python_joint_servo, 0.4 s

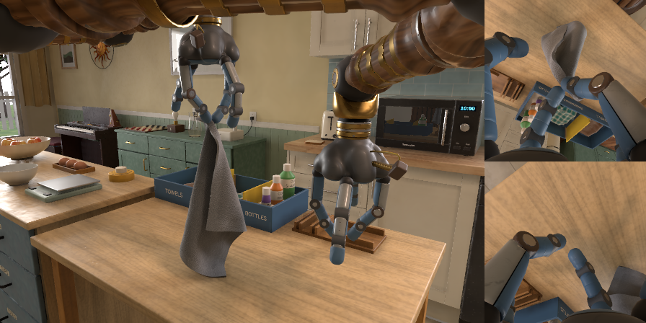R joints 80 90 -102 119 84 -80 -66, 541 -452 159, 0 0 -100, -27 96 0, 12, tips 0 -12 179, 138 0 162, 0 20 179, -139 0 161. L joints 6 96 -80 108 99 -97 92, 476 -164 363, 0 -1 -100, -98 20 0, 1, tips 0 5 176, 75 0 179, -1 -15 178, -139 0 161. Torso joints 413. Base. Camera -70 -678 437, 77 60 -23, 61 -79 0
right.servo_j([1.396, 1.571, -1.776, 2.075, 1.470, -1.393, -1.160])
right.gripper.move(0.012)
right.move_thumb(0.000, -0.012, 0.179)
right.move_index(0.138, 0.000, 0.162)
right.move_middle(0.000, 0.020, 0.179)
right.move_ring(-0.139, 0.000, 0.161)
left.servo_j([0.106, 1.679, -1.391, 1.889, 1.729, -1.698, 1.607])
left.gripper.move(0.001)
left.move_thumb(0.000, 0.005, 0.176)
left.move_index(0.075, 0.000, 0.179)
left.move_middle(-0.001, -0.015, 0.178)
left.move_ring(-0.139, 0.000, 0.161)
torso.move(0.413)
base.move(0.000, 0.000, 0.000)

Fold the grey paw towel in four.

right.gripper.move(0.013)
right.move_middle(0.000, 0.020, 0.178)
right.move_ring(-0.139, 0.000, 0.162)
left.servo_j([0.196, 1.631, -1.415, 1.988, 1.689, -1.681, 1.598])
left.gripper.move(0.000)
left.move_thumb(0.000, -0.005, 0.169)
left.move_index(0.074, 0.000, 0.179)
left.move_middle(0.000, -0.002, 0.170)
